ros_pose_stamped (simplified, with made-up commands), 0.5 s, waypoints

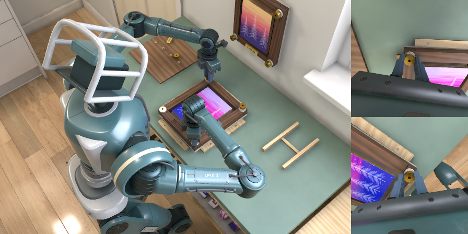R 301 -66 62, -1 2 -100, -57 -82 -1, 24. L 514 174 62, -1 -1 -100, -4 -100 1, 24. Base. Camera -62 -739 1261, 24 54 -81, 87 -49 -7
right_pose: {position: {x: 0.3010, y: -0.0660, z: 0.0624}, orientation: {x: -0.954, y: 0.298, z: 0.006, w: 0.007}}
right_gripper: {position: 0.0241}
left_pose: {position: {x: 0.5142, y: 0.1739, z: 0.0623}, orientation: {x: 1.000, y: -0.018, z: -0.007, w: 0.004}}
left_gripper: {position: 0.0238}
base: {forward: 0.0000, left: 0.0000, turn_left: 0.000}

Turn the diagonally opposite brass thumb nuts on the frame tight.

right_pose: {position: {x: 0.3020, y: -0.0662, z: 0.0624}, orientation: {x: -0.831, y: 0.556, z: 0.005, w: 0.004}}
right_gripper: {position: 0.0148}
left_pose: {position: {x: 0.5142, y: 0.1739, z: 0.0623}, orientation: {x: 0.951, y: -0.310, z: -0.003, w: 0.006}}
left_gripper: {position: 0.0142}
base: {forward: 0.0000, left: -0.0002, turn_left: 0.000}
